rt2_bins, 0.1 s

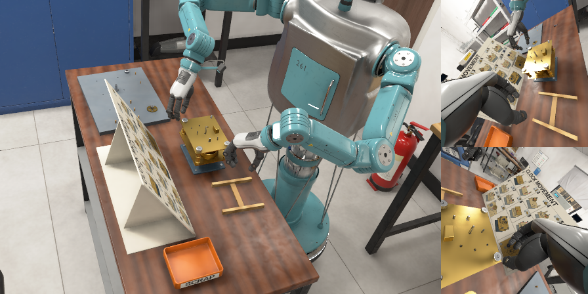R 536 -178 995, 5 1 -100, 95 31 5, 27, tips 15 26 125, 24 68 125, 6 68 126. L 559 123 1031, -1 0 -100, -42 91 0, 33, tips 16 -23 124, 21 -71 126, 4 -71 126. Base. Camera 1267 646 1892, -55 -48 -68, -73 67 12

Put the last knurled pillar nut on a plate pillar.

0 124 109 124 128 128 132 181 128 128 128 128 128 128 128 128 128 128 128 128 128 128 128 165 128 128 128 128 128 128 128 128 128 128 128 128
